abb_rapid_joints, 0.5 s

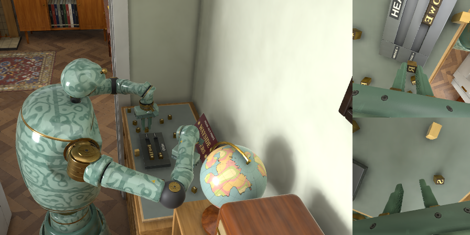R joints 86 37 -76 104 -141 120 -15, 493 -163 912, 0 1 -100, 62 -79 -1, 35. L joints 71 42 -58 123 134 -144 -140, 419 181 925, 0 0 -100, -100 -1 0, 19. Torso joints 270. Base. Camera 58 -1117 1941, 30 76 -58, 94 -33 5
T_ROB_R: MoveAbsJ [85.9,37.4,-76.1,103.8,-140.8,120.1,-14.6], vmax, fine, tool0;
T_ROB_R: g_MoveTo 34.9;
T_ROB_L: MoveAbsJ [70.9,41.7,-58.1,122.6,133.5,-143.5,-140.3], vmax, fine, tool0;
T_ROB_L: g_MoveTo 18.9;
Set_torso [269.5];
Set_base [0.0,0.0,0.0];

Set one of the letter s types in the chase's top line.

T_ROB_R: MoveAbsJ [84.1,44.6,-74.3,100.1,-140.9,118.1,-12.6], vmax, fine, tool0;
T_ROB_L: MoveAbsJ [75.4,31.2,-65.4,120.0,130.9,-140.8,-140.5], vmax, fine, tool0;
T_ROB_L: g_MoveTo 7.9;
Set_base [0.0,0.2,0.0];
